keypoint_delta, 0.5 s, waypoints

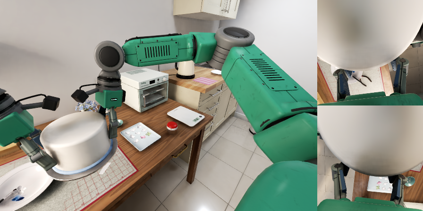R -164 262 334, -18 97 -16, -66 0 75, 77. L -277 262 233, 19 97 15, 66 -1 -75, 76. Base. Head -42 28. Camera 518, 0 47 88, 100 0 0

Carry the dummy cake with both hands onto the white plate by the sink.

R497499496491500501501500490 L506498503500500510507499502 B507335513
